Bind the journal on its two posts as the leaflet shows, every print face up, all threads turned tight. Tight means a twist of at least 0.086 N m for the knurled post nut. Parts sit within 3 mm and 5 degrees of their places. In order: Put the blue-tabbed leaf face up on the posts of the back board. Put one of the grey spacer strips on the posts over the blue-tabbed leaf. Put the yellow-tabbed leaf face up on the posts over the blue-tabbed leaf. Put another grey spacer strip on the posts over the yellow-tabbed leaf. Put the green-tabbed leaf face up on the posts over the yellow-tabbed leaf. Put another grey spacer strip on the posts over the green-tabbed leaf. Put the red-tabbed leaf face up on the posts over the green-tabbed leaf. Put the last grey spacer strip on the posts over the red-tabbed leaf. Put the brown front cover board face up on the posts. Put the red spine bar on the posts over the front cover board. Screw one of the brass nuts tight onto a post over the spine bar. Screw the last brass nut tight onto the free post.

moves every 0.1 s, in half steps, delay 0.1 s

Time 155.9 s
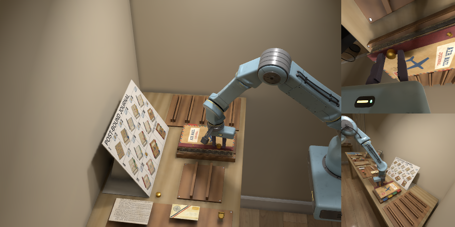C537 R535791582500600500402500521030e579679551

R503500489499384501500
R507500490500386500500
R510500490500382500500
R510500490500382500500
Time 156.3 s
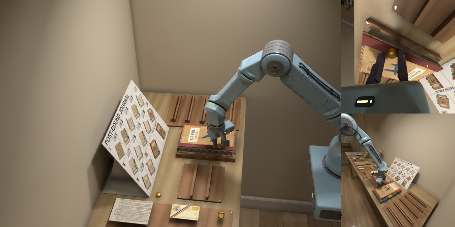C537 R536791579500600500421500438030e583677560

R511500494500384500500
R514502497500384500500
R513500501499384501500
R513500504499384501500
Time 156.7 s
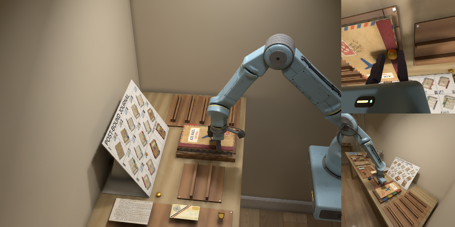C537 R539791578501600500500500400030e587675569

R513500507500382500500
R511500509500384500500
R507500510499384501500
R504502513499386501500
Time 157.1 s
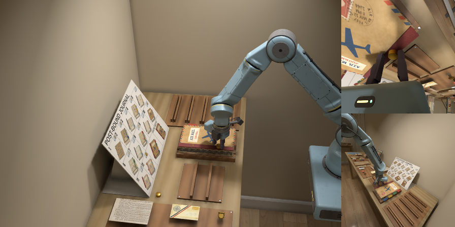C537 R541791579501600500578500437030e591676579

R501500513500388500500
R499500513500390503500
R497500511499394501500
R496500510500394500500
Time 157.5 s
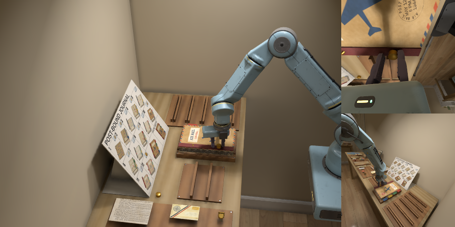C537 R541791582500600500598500518030e594679589

R493502510500392500500e515534564
R491502506499392501500e522556591
R490502504499396501500e522572596
R489500500499410501470e517568576
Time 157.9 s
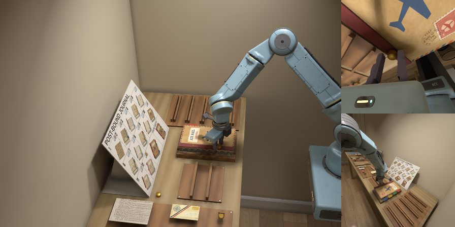C537 R540792584501600500555500584030e598686603

R493498499500452500500e508538537
hold
R501500501500500500500
R500500503
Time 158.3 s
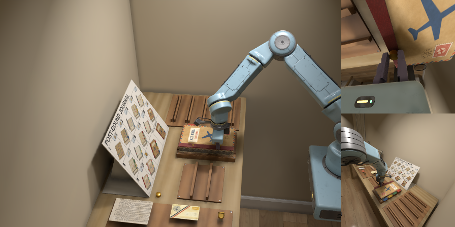C537 R539792583501600500516500599019e600695613

R500500503500500500500
hold
hold
R504502499500546500500e490464462
R508502497501590499500e479430422
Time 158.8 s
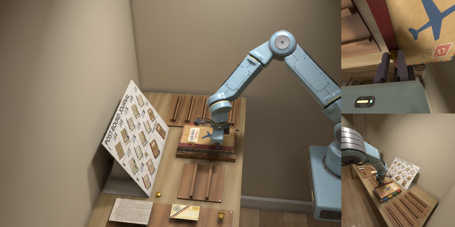C537 R538791583500600500516500599019e600695613

R509502494501608499500e472424398
R507500496501612499500e472440401
R504500493501616499500e479462422
R503500492501614499500
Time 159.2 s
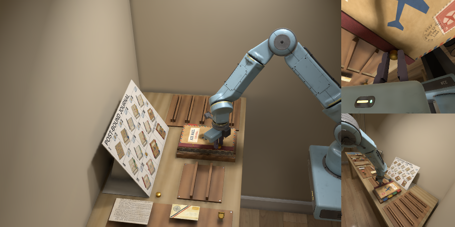C537 R540791583500600499579500561018e595681595

R500500492501612499500
R499500490501616499500
R496500490501620499500
R494500491501620499500
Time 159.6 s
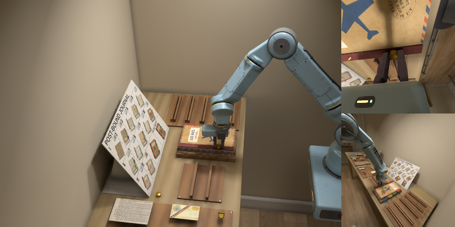C537 R541791581500600500598500480018e592677584

R490500493501618499500
R489500494500618500500
R486500497500618500500
R486500500500618500500
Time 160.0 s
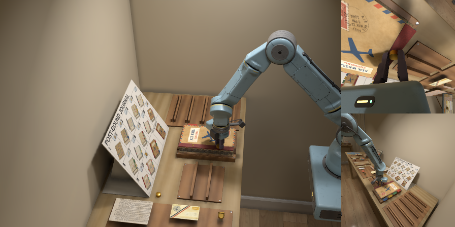C537 R540791579501600500535500406018e588675571

R486500503500620500500
R484500504500618500500
R487500507501616499500
R487500510503616500500
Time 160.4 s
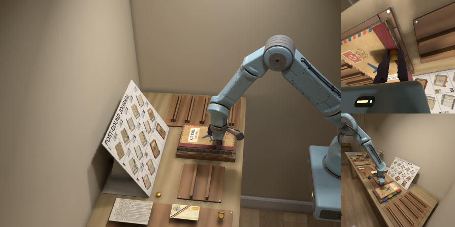C537 R538791579501600499458500409018e585676564

R490500513503620500500
R491500514503618500500
R494500514501618499500
R497500514501618499500
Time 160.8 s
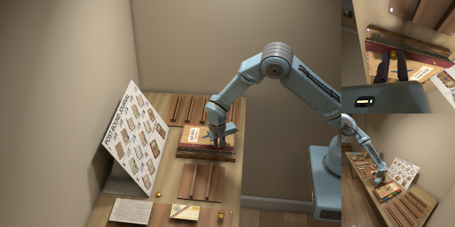C537 R537791580501600499403500475018e581677555

R500500514503618500500
R503500514503620500500
R506500514500618500500
R507500513500618500500
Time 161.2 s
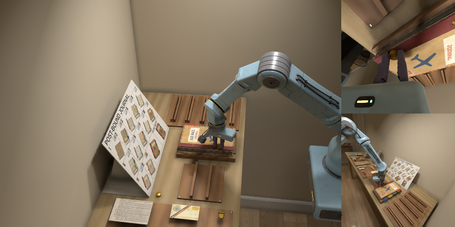C537 R537791582501600500420501560018e577681545

R510500510501618499500
R510500507501618499500
R511500506501618499500
R511500503503618500500
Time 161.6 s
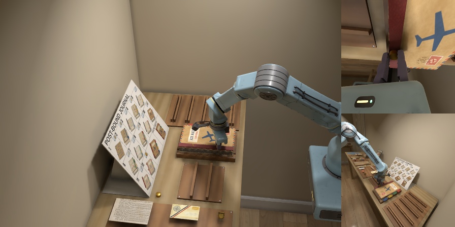C537 R538791583500600499508501600018e573688532

R511498500503618500500
R508498497501620499500
R506498497501588499500
R503498500503538500500
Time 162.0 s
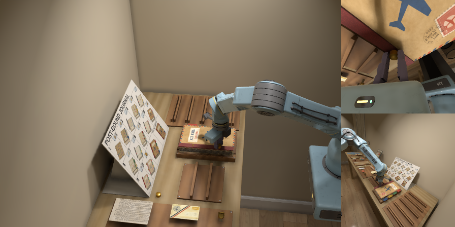C537 R540791583500600499576500565018e571694524

hold
hold
R500500503500500500512
hold
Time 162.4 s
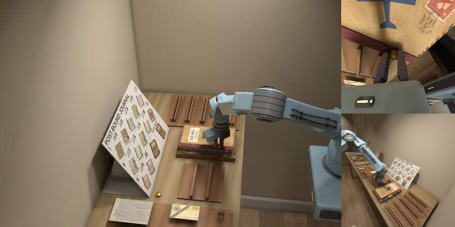C537 R540791582500600500586500551018e570696521

R500498500
hold
R500500500500488500500
R499500507500444500500
